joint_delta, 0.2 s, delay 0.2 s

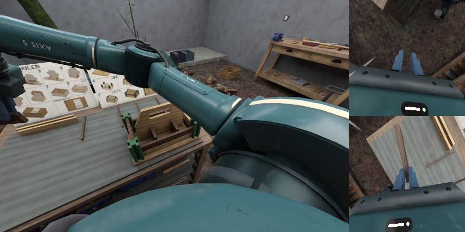R joints 99 -2 -75 57 -92 82 4, 562 117 283, 23 36 -91, 83 -56 -1, 11. L joints 78 100 -72 89 -81 92 -91, 326 591 174, 10 -10 -99, -98 -17 -8, 20. Torso joints 416. Base. Head -43 43. Camera 90 -56 489, 54 -49 -68, -68 -74 0

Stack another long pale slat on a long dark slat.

R500500500500500500500489 B495515419
